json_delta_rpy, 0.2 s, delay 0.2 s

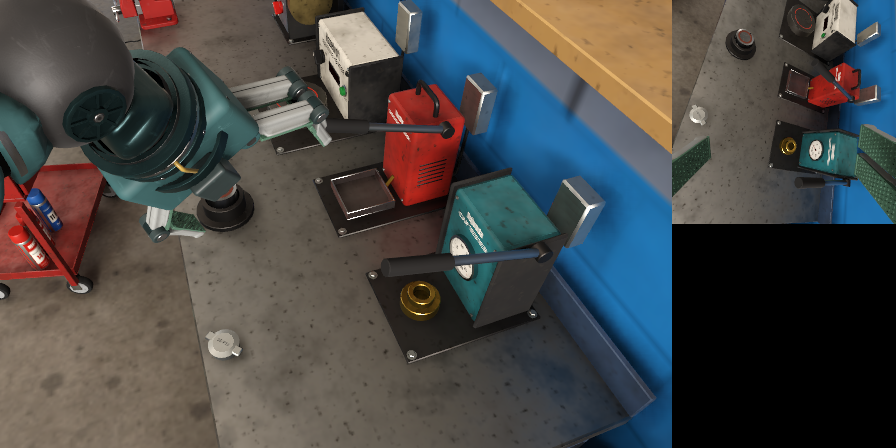R 424 294 495, 37 46 -81, 86 15 48, 164. Camera 380 -128 891, 21 62 -76, 94 -33 -1

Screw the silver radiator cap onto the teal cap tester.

{"arm": {"position": {"x": -13.8, "y": 7.3, "z": -45.1}, "rotation": {"roll": -2.3, "pitch": -2.6, "yaw": 1.4}}}
